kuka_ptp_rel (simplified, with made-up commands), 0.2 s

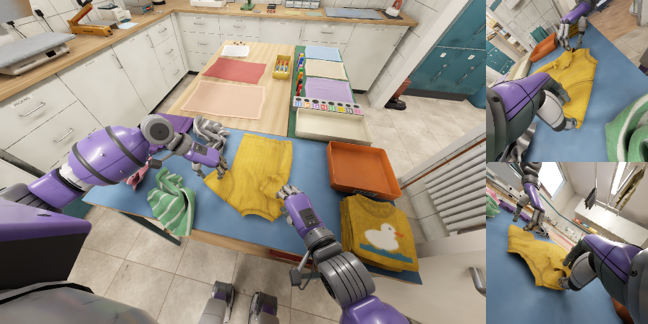R joints -12 26 -22 135 -1 -26 12, 334 -58 35, 51 27 -82, 72 39 58, 26, tips 15 26 124, 21 67 125, 4 68 125, -13 68 122. L joints 36 54 -30 112 81 -69 -44, 382 183 33, 0 0 -100, -24 97 0, 38, tips 15 -20 124, 21 -74 125, 4 -73 125, -13 -74 122. Torso joints 497. Base. Camera 120 16 501, 58 13 -80, 21 -98 0

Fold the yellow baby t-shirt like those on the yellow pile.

R: PTP_REL {A1 1.63, A2 0.03, A3 -0.23, A4 -0.78, A5 0.65, A6 -0.54, A7 0.12}
R: GRIP(26.2)
L: PTP_REL {A1 -0.67, A2 -0.36, A3 -0.36, A4 -0.84, A5 -0.47, A6 0.82, A7 -0.95}
